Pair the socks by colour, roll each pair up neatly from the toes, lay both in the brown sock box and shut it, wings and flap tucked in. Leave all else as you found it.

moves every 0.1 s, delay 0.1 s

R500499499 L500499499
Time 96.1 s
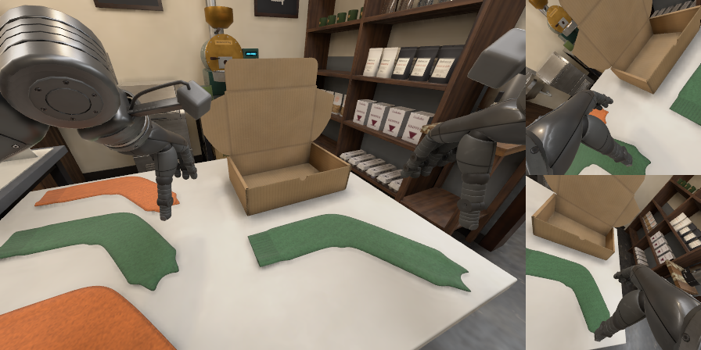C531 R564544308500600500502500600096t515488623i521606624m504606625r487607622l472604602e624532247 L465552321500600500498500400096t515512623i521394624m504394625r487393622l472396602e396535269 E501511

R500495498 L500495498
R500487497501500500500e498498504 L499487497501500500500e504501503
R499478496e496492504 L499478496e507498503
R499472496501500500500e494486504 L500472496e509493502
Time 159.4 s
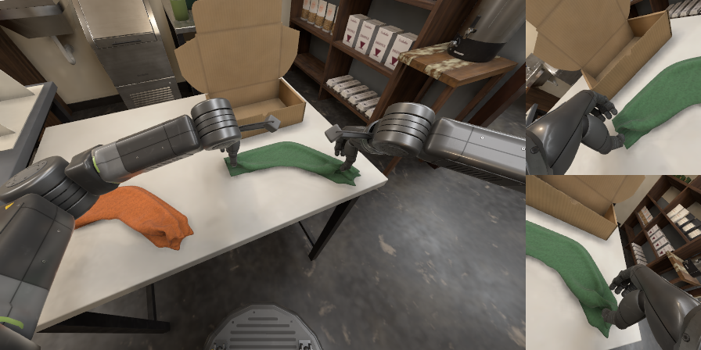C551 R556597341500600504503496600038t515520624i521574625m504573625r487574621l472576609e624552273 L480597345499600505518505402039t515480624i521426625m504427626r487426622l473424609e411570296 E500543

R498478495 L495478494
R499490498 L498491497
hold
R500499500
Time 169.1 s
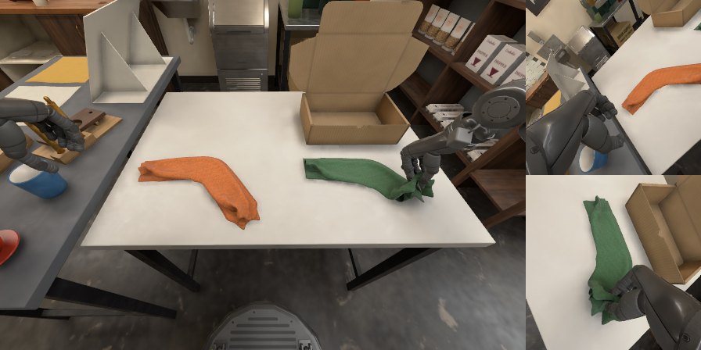C551 R596603326526587459453549574000t514534625i520550625m506549626r487547622l472549609e631551263 L412566311500600500479500402039t515480624i521426625m504427626r487426622l473424609e365549229 E500543

R493510510487500491500t503527489i500493497m497495496r500505501l499505501
R497503504495500496500t501507496i500505499m496507498r500510500l499513501
R500498500t500492499i499514500m497515499r499518500l500519500
R500497500t500488500i499515500m499515499r500514500
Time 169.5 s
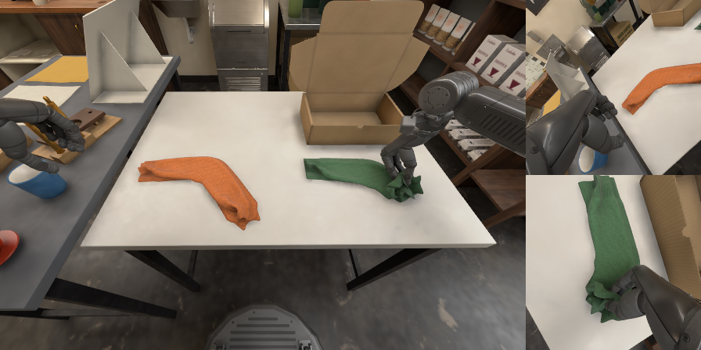C551 R594606328535576445459565564002t515538624i522555626m504554626r487553622l471557610e625551272 L412566311500600500479500402039t515480624i521426625m504427626r487426622l473424609e365549228 E500543

R500497501t500486501i499514499m500513500r501508499l501507499
R499497501t500494501i499506500m500505500r501505500l501504499
R498497501t500499500i500501500
R498495503502500501500t500499500i500501500m500501500r500505500l500504500
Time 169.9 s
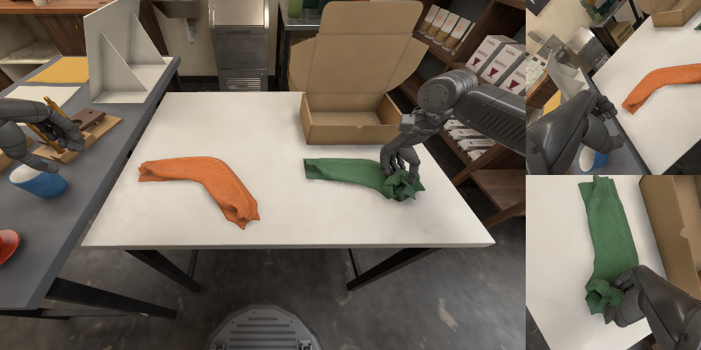C551 R594605329535576445459565564029t515525624i521569625m504568625r488566621l472569609e624550273 L412566311500600500479500402039t515480624i521426625m504427626r487426622l473424609e365549229 E500543

R496490507506500504500t500496500i500503500m500504500r500506500l500506500
R494485510511500507500t500498500i500502500m500502500r500503500l500503500
R496480506515500509500t500493500i500506500m500507500r500507500l500506500
R501477498518500511500t500492500i500508500m500508500r500508500l500507500
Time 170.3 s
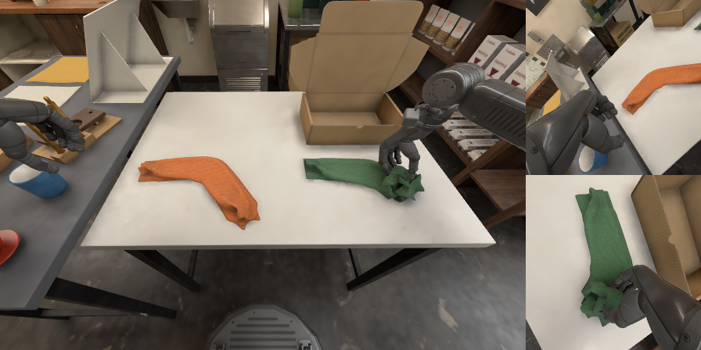C551 R591601333529584454455555571033t515523624i521571625m504571625r488571622l472574609e627550269 L412566311500600500479500402039t515480624i521426625m504427626r487426622l473424609e365549229 E500543

R506478489521500513500t500493500i500507500m500507500
R510483483522500514500
R514494478522500515500
R516503476522500515500
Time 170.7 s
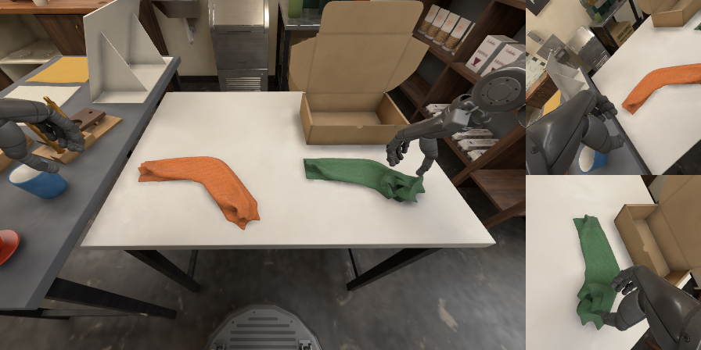C551 R593594330513597481448523582048t515516624i521578625m504578625r488579622l472580609e637551248 L412565311500600500479500402039t515480624i521426625m504427626r487426622l473424609e365549229 E500543

R517510473522500515500
R516513473521500513500
R511510482514500509500
hold
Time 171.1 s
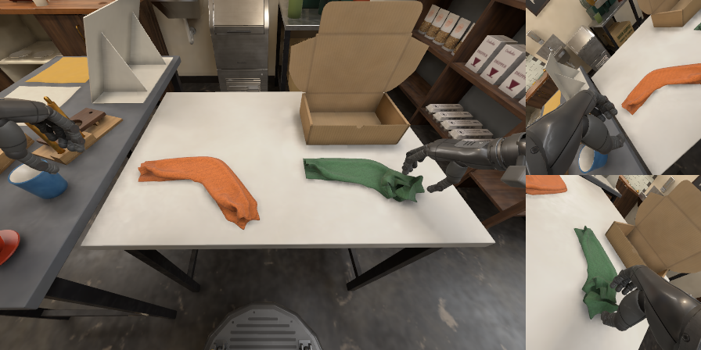C551 R599598321494599510447488584048t515516624i521578625m504579625r488579622l472581609e640551222 L412565311500600500479500402039t515480624i521426625m504427626r487426622l473424609e365549229 E500543

hold
hold
hold
R499505504500491500500
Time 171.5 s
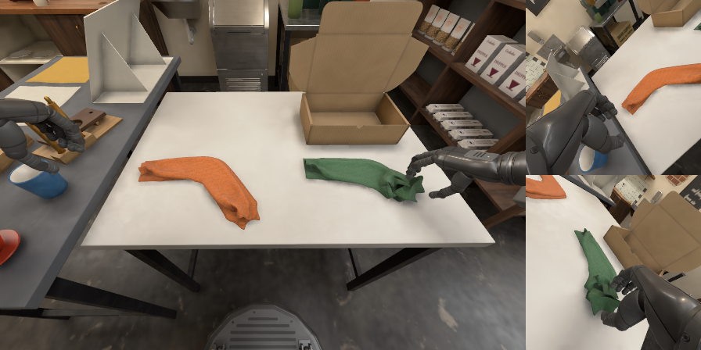C551 R599599320492599512447486583048t515516624i521578625m504579625r488579622l472581609e640551221 L412565311500600500479500402039t515480624i521426625m504427626r487426622l473424609e365549229 E500543

R497511507500481500500
R496515509500477500500
R496515509500479500500
R497517507500486500500
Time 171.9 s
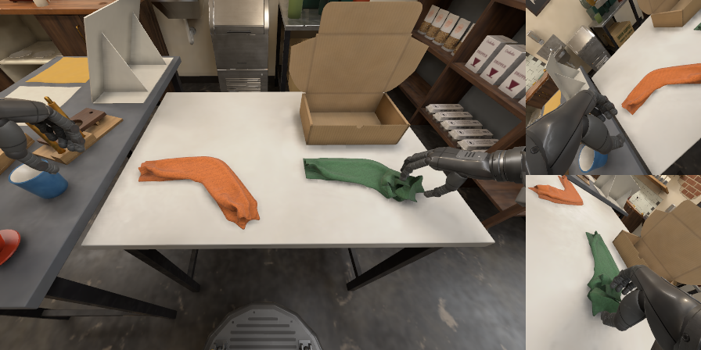C551 R598603323489599510428485568048t515516624i521578625m504579625r488579622l472581609e640552230 L412565311500600500479500402039t515480624i521426625m504427626r487426622l473424609e365549229 E500543

R497518504500493500500t500504500i500497500m500497500r500497500l500497500
R498512502501498500500t500506500i500495500m500495500r500495500l500495500
R498504501502499502500i500495500m500495500l500495500
R498500501502500503500t500504500i500495500m500495500r500495500l500495500
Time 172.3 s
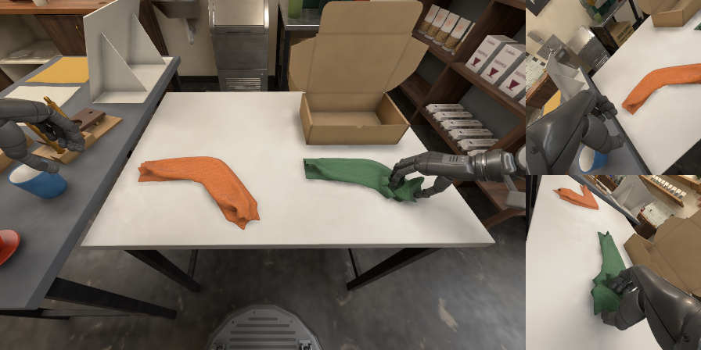C551 R597609325488599510422484561041t515520624i521575626m504575625r488576622l472577609e640553233 L412565311500600500479500402039t515480624i521426625m504427626r487426622l473424609e365549229 E500543

R499500501502500503500t500504500i500495500m500495500r500495500l500495500
R499500501503500503500i500495500m500495500r500495500l500495500
R499500501503500503500t500504500i500494500m500495500r500495500l500495500
R498500501502500503500t500504500i500494500m500495500r500495500l500495500
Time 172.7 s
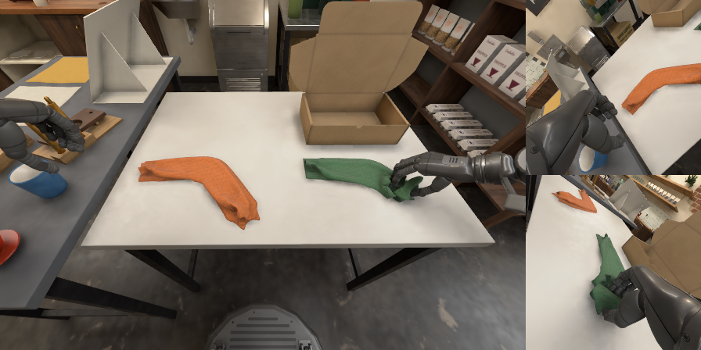C551 R596609325483598513423479560031t515523624i521569626m504569625r488570622l472571609e640553232 L412565311500600500479500402039t515480624i521426625m504427626r487426622l473424609e365549229 E500543

R498500501502500503500t500504500i500494500m500495500r500495500l500495500
R498500501502500503500t500504500i500494500m500495500r500495500l500495500
R498500501503500503500t500505500i500494500m500495500r500495500l500495500
R498500502503500503500t500505500i500494500m500494500r500495500l500495500
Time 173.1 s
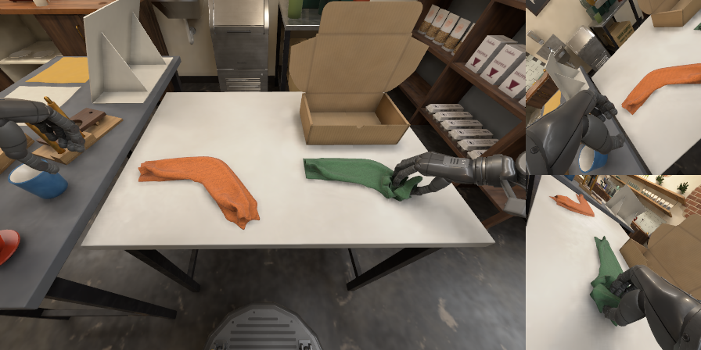C551 R595609326479596517424473559019t515528624i521562626m504563626r488563622l472564609e640553232 L412565311500600500479500402039t515480624i521426625m504427626r487426622l473424609e365549229 E500543

R498500502503500503500t500505500i500493500m500494500r500495500l500495500
R498500501502500504500t500505500i500493500m500494500r500495500l500495500
R498500501502500503500t500506499i500492499m500494499r500495500l500495500
R499499501501500502500t500506500i500492499m500494500r500495500l500495500
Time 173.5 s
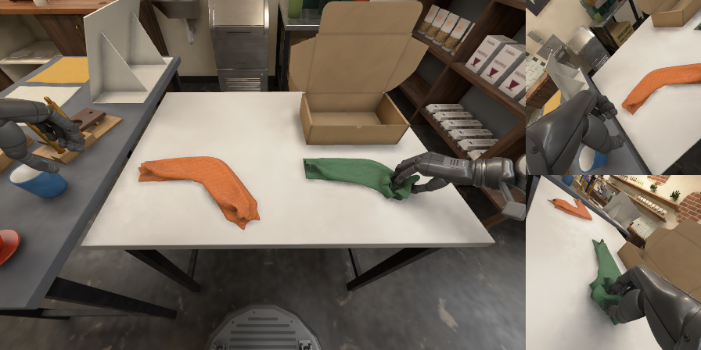C551 R595609326475595520425468558010t515532625i521556627m504557626r488558622l472559609e640553232 L412565311500600500479500402039t515480624i521426625m504427626r487426622l473424609e365549229 E500543

R499498500t501507499i500492498m500494499r500495500l501495500
R499497500t501502499i500493498m500494499r500495500l501495500
R499496500499500499500t501502499i500496499m500493499r500495500l500495500
R497488502496501495500t501506499m500498499r500494500l500496500
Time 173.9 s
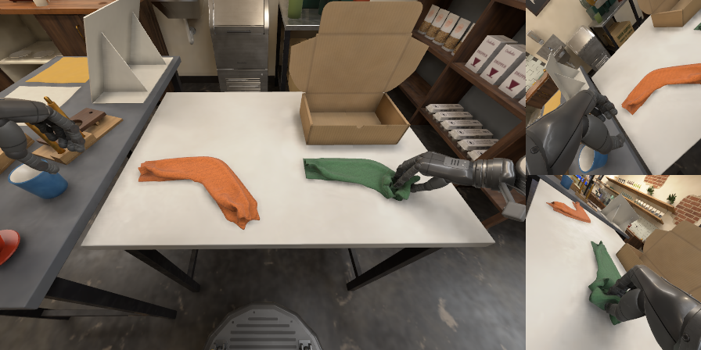C551 R594608327474595520425468558006t514530625i522552626m504551626r488551622l472552609e640553232 L412565311500600500479500402039t515480624i521426625m504427626r487426622l473424609e365549229 E500543

R494480505491502489500t502515497i499493498m500498498
R489474511487504484500t503526492i498487495m501495497
R486474516485505482500t504536485i498481492m501491495e494495540
R483479521484506481500t505537483i498480491m501489495
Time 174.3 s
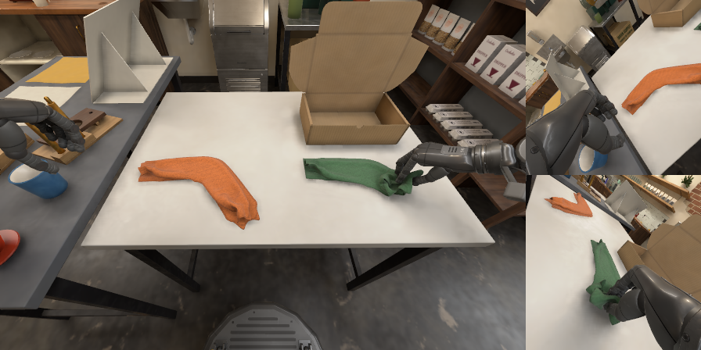C551 R592601329490599507424488563004t514533625i521551626m504552626r488547622l472549609e638553241 L412565311500600500480500402039t515480624i521426625m504427626r487426622l473424609e364549229 E500543

R482488523483506481500i499480491
R481500523483505481500t506537483
R482510521483505482500t506538483i499480491
R485517518484504483500
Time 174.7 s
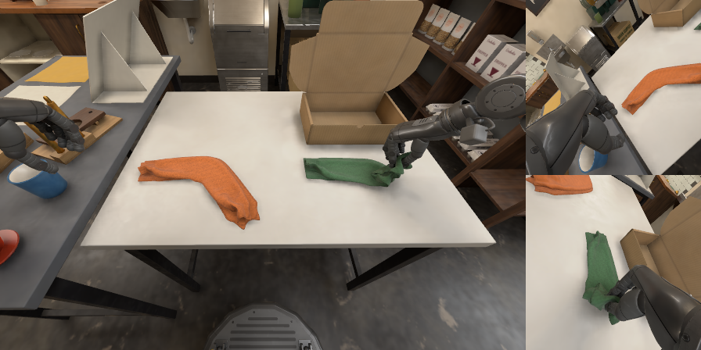C551 R585598338519596480431527567003t514533625i520550625m504551626r488547622l473549609e630549264 L412565311500600500480500402039t515480624i521426625m504427626r487426622l473424609e365549229 E500543

R489519514487504486500t505537483i499481491
R494513507493502492500t504527489i499491496m500496496r499505500l499505501
R497505502t502508496i500506499m500508499r499512500l498511501
R500498500500500500500t501493499i501515500m500517500r499519500l499517500
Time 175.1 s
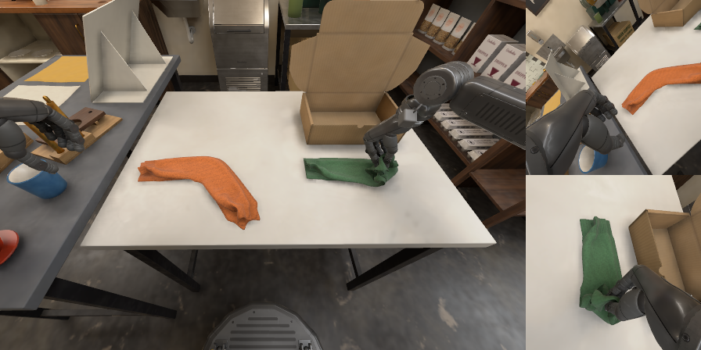C551 R582604341531590468438544565004t514535625i520553626m503554625r487551622l472554610e623548275 L412565311500600500479500402039t515480624i521426625m504427626r487426622l473424609e365549229 E500543

Rt501489500i501516500m501515500r500514500l501516499
R499498500t501487501i500515499m501511500r501508499
R499496501501500501500t500499501i500502500m500499500r501501500l501502500
R499485501507500506500t500498500i500502500m500501500r500505500l500504500
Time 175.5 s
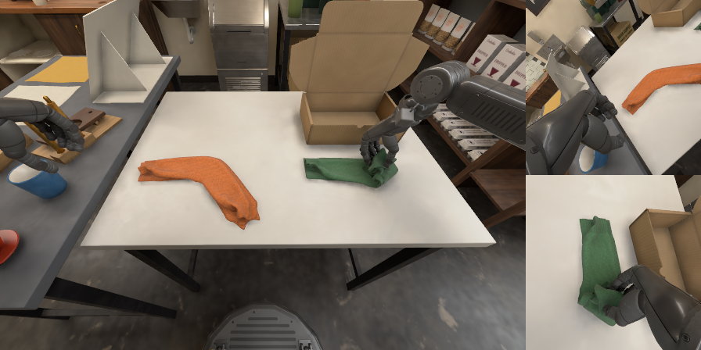C551 R582603341530590468438544565030t515525624i521569625m504569625r487565621l472569609e622548276 L412565311500600500479500402039t515480624i521426625m504427626r487426622l473424609e365549229 E500543

R500475500513500511500m500501500r500505500
R507478493516500514500t500492500i500508500m500508500r500510500l500509500
R515487486516500515500t500490500i500509500m500510500r500510500l500510500
R522497481516501515500r500508500
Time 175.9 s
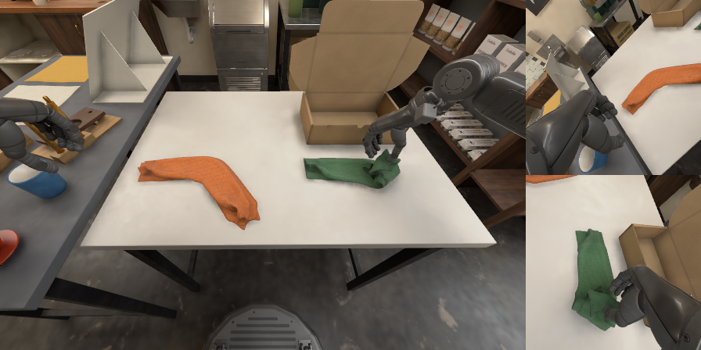C551 R583596341516597484433522571036t515522625i521573626m504572625r487573622l472575610e631550262 L412565311500600500479500402039t515480624i521426625m504427626r487426622l473424609e365549229 E500543

R525500479515501516500
R526502478515501515500
R524502479515501514500
R515501486510500509500
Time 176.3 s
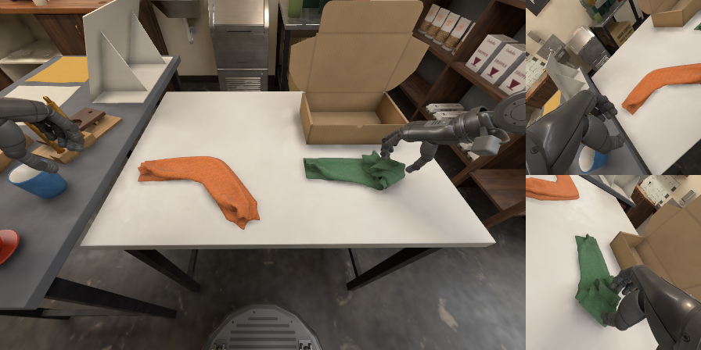C551 R592596334495600506433492573048t515515625i521578626m504578625r487579622l472581609e639552239 L412565311500600500479500402039t515480624i521426625m504427626r487426622l473424609e365549229 E500543

hold
hold
hold
hold
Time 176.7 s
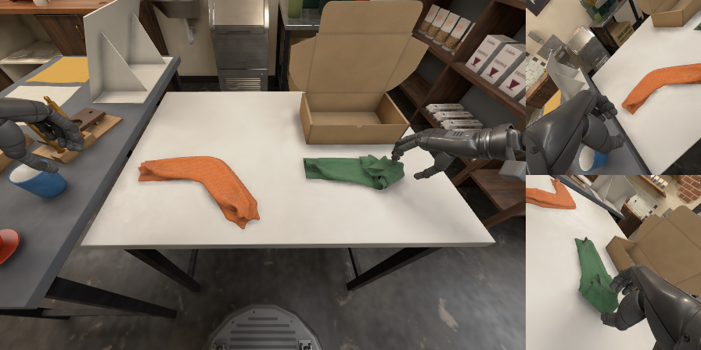C551 R594597332489599512433484573048t515515625i521578626m504578625r487579622l472581609e639552236 L412565311500600500479500402039t515480624i521426625m504427626r487426622l473424609e365549229 E500543

hold
hold
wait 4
R497509502500508500500
R494518504500515500500
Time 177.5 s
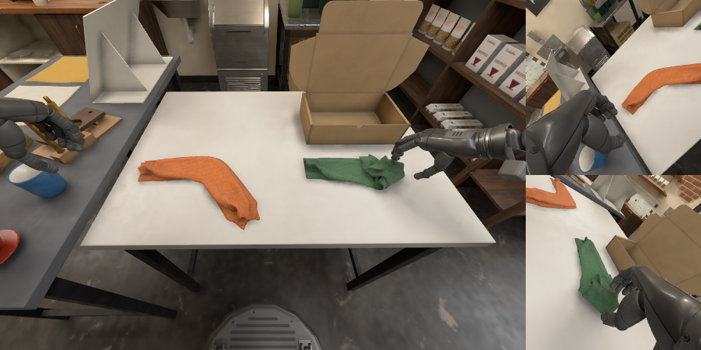C551 R594598332490599512436484575048t515515625i521578626m504579625r487579622l472581609e639552236 L412565311500600500479500402039t515480624i521426625m504427626r487426622l473424609e365549229 E500543

R492521504500516500500
R493519504500512500500
R495518503500507500500
R497516503501503500500t500504500i500497500m500497500r500497500l500498500
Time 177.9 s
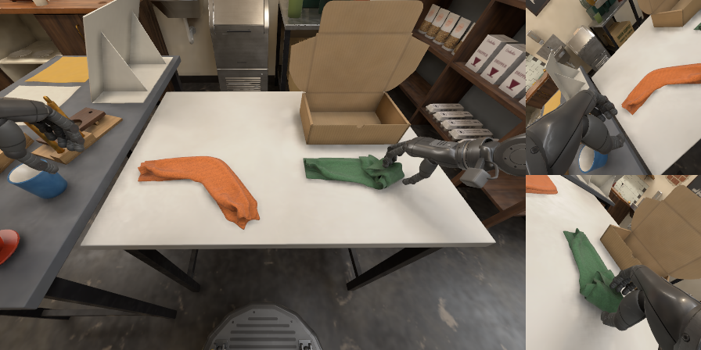C551 R591605334492599514449484585048t515515625i521578626m504579625r487579622l472581609e639553237 L412565311500600500479500402039t515480624i521426625m504427626r487426622l473424609e365549229 E500543

R498510502502501501500t500507500i500494500m500495500r500495500l500496500
R499503502503500502500m500495500r500495500l500496500
R500500501504500502500t500505500i500494500m500495500r500495500l500496500
R500500501504500502500t500505500i500494500m500495500r500495500l500496500
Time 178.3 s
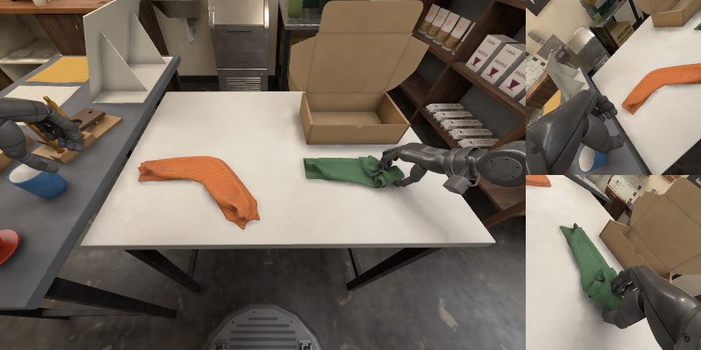C551 R590609335490598517451481585037t515521625i521573626m504574625r487574622l472577609e639554237 L412565311500600500479500402039t515480624i521426625m504427626r487426622l473424609e365549229 E500543

R499500501504500502500i500494500m500495500r500495500l500496500
R499500501504500502500t500505500i500494500m500495500r500495500l500495500
R499500501504500502500t500505500i500493500m500495500r500495500l500495500
R499500502504500503500t500505500i500493500m500495500r500495500l500495500
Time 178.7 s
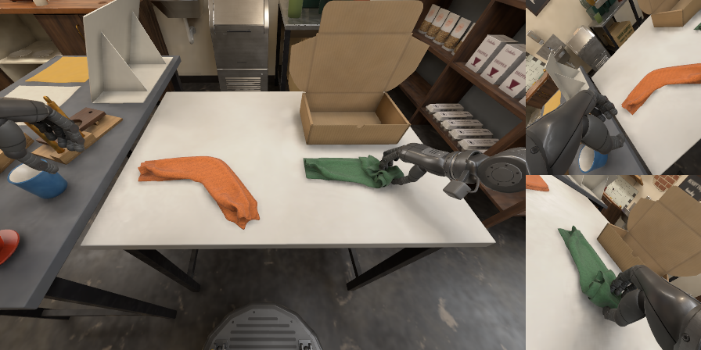C551 R590609336487596523452473583025t515527625i521565626m504568625r487567622l472571609e639554235 L412565311500600500479500402039t515480624i521426625m504427626r487426622l473424609e365549229 E500543

R499500502504500503500t500505500i500493500m500495500r500495500l500495500
R500500502504500502500t500505500i500492500m500495500r500495500l500494500
R499500501504500502500t500506499i500492499m500494499r500495500l500494500
R499500501504500502500t500507500i500491499m500494500r500495500l501494500
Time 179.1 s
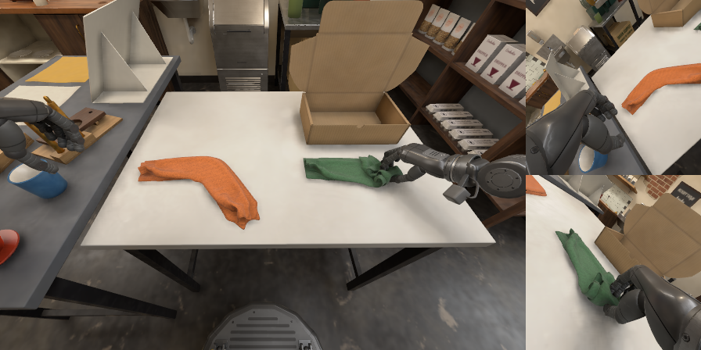C551 R590608337484595528453468582016t516530625i521559627m504563626r487562622l472565609e640554234 L412565311500600500479500402039t515480624i521426625m504427626r487426622l473424609e365549229 E500543

R499500502504500502500i500491499m500494500r500495500l501494500
R500500502503500502500t499502499i499491498m500494499r500494500l500494500
R500500501i499491498m500493499r500494500l500494500
R500499501i499496499m500493499r500494500l500494500
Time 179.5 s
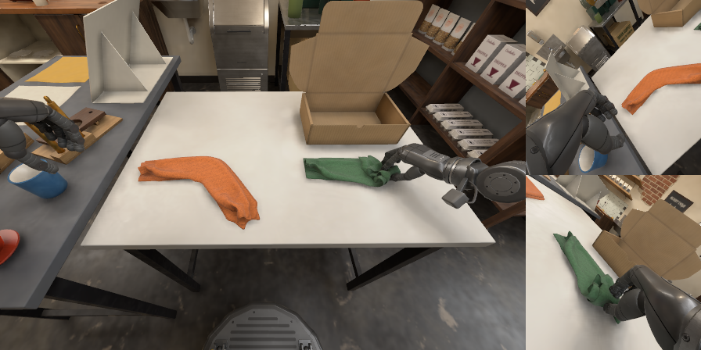C551 R589608337482593533454462580011t515530626i522554627m504558626r487556622l472557609e640554234 L412565311500600500479500402039t515480624i521426625m504427626r487426622l473424609e365549229 E500543

R500498500500499500500t500504499m500494499r500494500l500494500
R500496501499498499500m500493499r500494499l500494500
R499490503495493497500m500493499
R496483505491487494500m500493499
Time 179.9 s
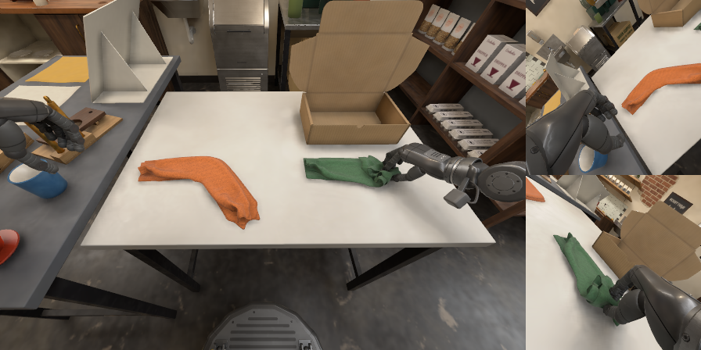C551 R589607338482593531452464580010t515528625i521552626m504554627r487549622l472550610e639554235 L412565311500600500479500402039t515480624i521426625m504427626r487426622l473424609e365549229 E500543

R492478506489482491500t500512498i500493498m501497498e496496528
R489476507488480489500t501525492i499486494m501494496e493495535
R486477508488479487500t503536486i498480491m501491494e489494543
R483482508488479486500t503537483i497479490m501489494e485494547
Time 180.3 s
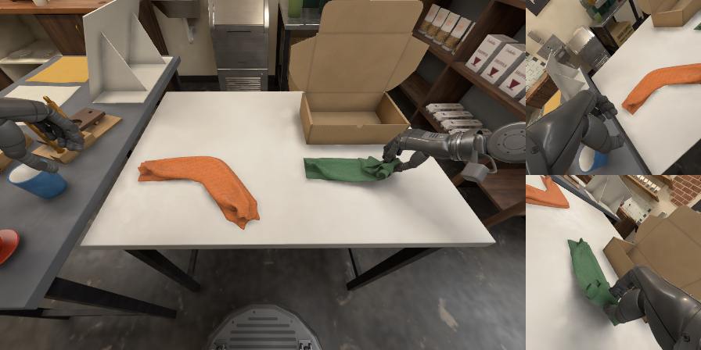C551 R586599339489599513429483569006t516530625i522551626m504552626r487547621l472549610e636553248 L412565311500600500480500402039t515480624i521426625m504427626r487426622l473424609e365549229 E500543

R481486508489479486500e482491547
R479491507490479485500t502536484
R478497506492479484500
R478503505493480484500t502536484
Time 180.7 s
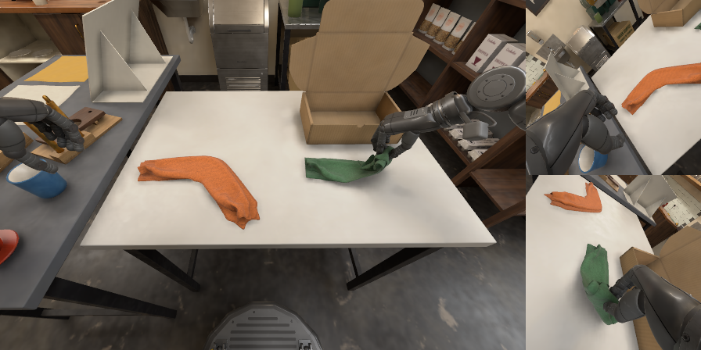C551 R579594342508600497411508545005t518532625i521552626m505552626r487547621l472549610e628549267 L412565311500600500480500402039t515480624i521426625m504427626r487426622l473424609e365549229 E500543

R480508503494480484500i497477490
R480512502495479483500
R481517500496479482500m500489495
R484520499497481484500t501536485i497479490
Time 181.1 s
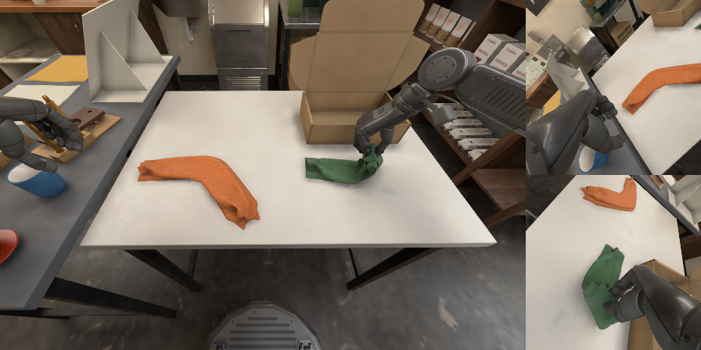C551 R571598343532595495407533516005t519531625i522551626m505551625r487547621l472549610e618547281 L412565311500600500480500402039t515480624i521426625m504427626r487426622l473424609e365549229 E500543

R491513498498488490500t499527490i498490496m499496497r500505501l499505500
R496504498t497509497i499504499m499510500r500511501l498513501
R499498499t496495499i500513500m500516500r499519501l499520501
Rt496492499i500516498r500513500l501517500
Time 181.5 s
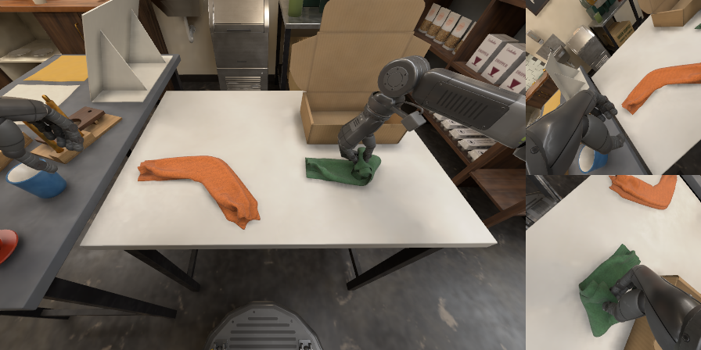C551 R568602343544590498410544502008t518533625i521555626m504556625r487554622l471557610e614547284 L412565310500600500479500402039t515480624i521426625m504427626r487426622l473424609e365549229 E500543

R500498499t497491499i500515498m501513499r501508499l502509499
R499495499501500502500t498500500i500503499m500501500r501501499l501499499
R499484499501500510500t500498500i500502500m500503500r500505500l500502499e507496493
R501474499501500519500t500494501i500505501m500506501r500510500l500508500
